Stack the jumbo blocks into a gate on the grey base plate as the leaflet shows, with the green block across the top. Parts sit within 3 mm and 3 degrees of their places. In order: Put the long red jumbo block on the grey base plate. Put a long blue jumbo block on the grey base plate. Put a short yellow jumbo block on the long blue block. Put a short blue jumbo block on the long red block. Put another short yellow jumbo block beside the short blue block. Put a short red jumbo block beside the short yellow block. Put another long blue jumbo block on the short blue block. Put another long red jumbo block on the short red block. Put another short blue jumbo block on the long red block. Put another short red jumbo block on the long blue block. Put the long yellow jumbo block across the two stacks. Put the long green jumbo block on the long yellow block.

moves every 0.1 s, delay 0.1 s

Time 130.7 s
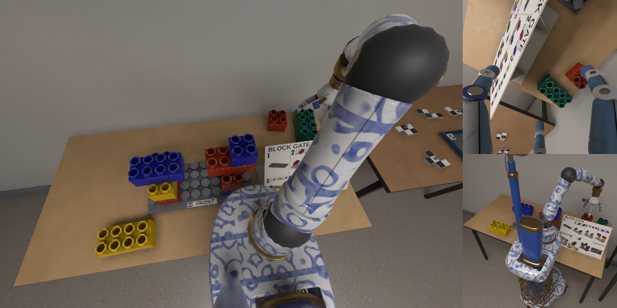C560 R583630368500600501484499599142t500421647i569540647m432539647e547535300 E492560

B506466500
B505474500
B503483500
B501492500
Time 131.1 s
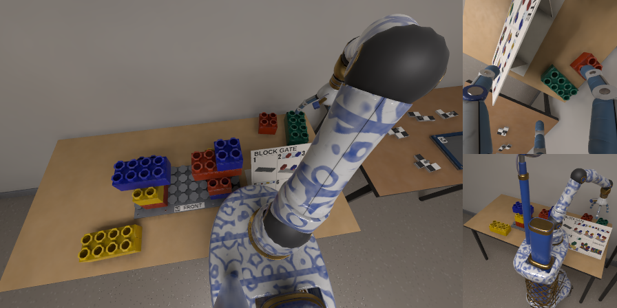C560 R583630368500600501484499599142t500421647i569540647m432539647e549535300 E492560

hold
hold
hold
hold
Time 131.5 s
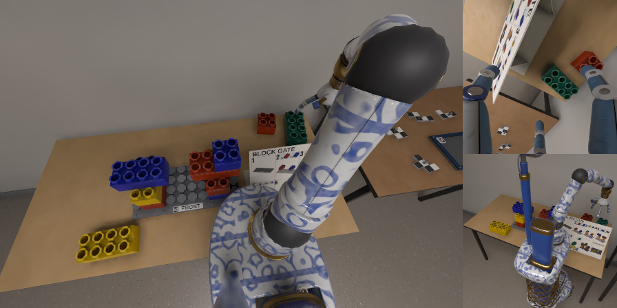C560 R583630368500600501484499599142t500421647i569540647m432539647e550535301 E492560

hold
R496502506500501500500
R492505515500502500500
R486510528500503500500
